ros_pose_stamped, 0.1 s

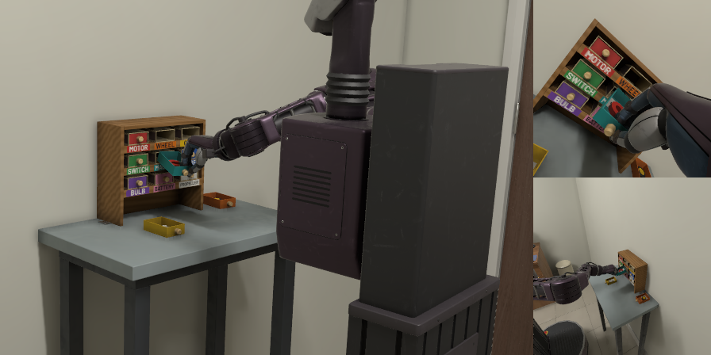R 564 -195 974, 54 -5 -84, 83 -16 54, 0, tips 12 34 104, 20 44 105, 5 43 105, -8 36 47, -18 35 43. Base. Camera -572 975 1297, 61 -77 -20, -78 -63 5
pose: {position: {x: 0.5638, y: -0.1951, z: 0.9736}, orientation: {x: 0.735, y: 0.616, z: 0.200, w: 0.199}}
gripper: {position: 0.0000}
thumb: {thumb_x: 0.0119, thumb_y: 0.0337, thumb_z: 0.1039}
index: {index_x: 0.0196, index_y: 0.0440, index_z: 0.1052}
middle: {middle_x: 0.0048, middle_y: 0.0428, middle_z: 0.1045}
ring: {ring_x: -0.0084, ring_y: 0.0358, ring_z: 0.0473}
little: {little_x: -0.0181, little_y: 0.0346, little_z: 0.0430}
base: {forward: 0.0000, left: 0.0000, turn_left: 0.000}

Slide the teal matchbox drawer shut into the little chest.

pose: {position: {x: 0.5657, y: -0.1945, z: 0.9727}, orientation: {x: 0.719, y: 0.641, z: 0.192, w: 0.188}}
thumb: {thumb_x: 0.0132, thumb_y: 0.0467, thumb_z: 0.0989}
index: {index_x: 0.0180, index_y: 0.0370, index_z: 0.1017}
middle: {middle_x: 0.0044, middle_y: 0.0365, middle_z: 0.1012}
ring: {ring_x: -0.0086, ring_y: 0.0351, ring_z: 0.0478}
little: {little_x: -0.0178, little_y: 0.0347, little_z: 0.0430}
base: {forward: 0.0000, left: 0.0002, turn_left: 0.000}
